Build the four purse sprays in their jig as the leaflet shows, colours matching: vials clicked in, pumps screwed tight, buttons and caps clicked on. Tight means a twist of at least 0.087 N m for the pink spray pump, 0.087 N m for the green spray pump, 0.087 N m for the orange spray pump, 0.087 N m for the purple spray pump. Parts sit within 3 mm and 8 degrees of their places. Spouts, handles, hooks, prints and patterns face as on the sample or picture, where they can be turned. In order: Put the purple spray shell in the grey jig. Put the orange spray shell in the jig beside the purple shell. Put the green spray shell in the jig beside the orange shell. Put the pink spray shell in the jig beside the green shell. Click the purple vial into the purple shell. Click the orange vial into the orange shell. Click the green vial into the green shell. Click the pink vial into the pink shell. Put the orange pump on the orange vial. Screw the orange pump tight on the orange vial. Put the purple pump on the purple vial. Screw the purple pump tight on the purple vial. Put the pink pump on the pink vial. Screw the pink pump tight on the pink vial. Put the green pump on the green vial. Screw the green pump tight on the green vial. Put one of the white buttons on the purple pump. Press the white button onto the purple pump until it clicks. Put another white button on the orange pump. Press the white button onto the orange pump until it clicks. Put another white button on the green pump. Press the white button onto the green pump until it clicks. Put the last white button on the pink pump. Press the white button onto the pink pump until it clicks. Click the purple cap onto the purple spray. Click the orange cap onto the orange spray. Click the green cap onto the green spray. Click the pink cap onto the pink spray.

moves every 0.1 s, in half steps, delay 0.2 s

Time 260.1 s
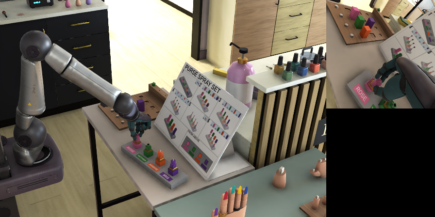C531 R474736595500600500545500589014t515531625i524562626m506560626r490540566l479539559e397629563

R498500498500546500500t502519494l501500497
R498500498500564500500t502517495m500492497r500500497
R496498499500576500500r500500497l501501498
R496500499498580500500l500500498
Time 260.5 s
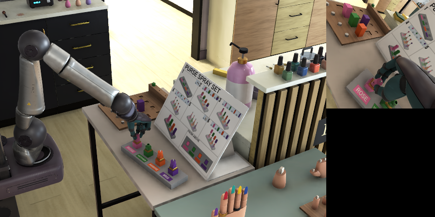C531 R474737595499600500556501583010t515534623i524560625m506558625r490540563l479540557e395628564

R496500499500568498500t502518494m499491496r500500497l500500498
R498500498500554498500t503521492i498489496m499489494l500500498
R497500496500544498500t504523491i498489496m499486494r500501497l500501498
R497500496500540500500t505524490i498488496m499485493l500501498
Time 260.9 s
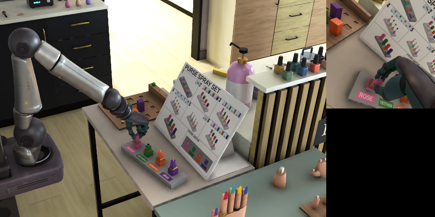C531 R473736595499600500585501552011t514534624i524559625m507560626r491540560l479540554e387627565

R497500496500538500500i498489496l500501498
R497500496500538500500t507524490m498484492r499501498
R497502496498538502500
R497502496498542502500t508522491m498484492r499501499l500501499
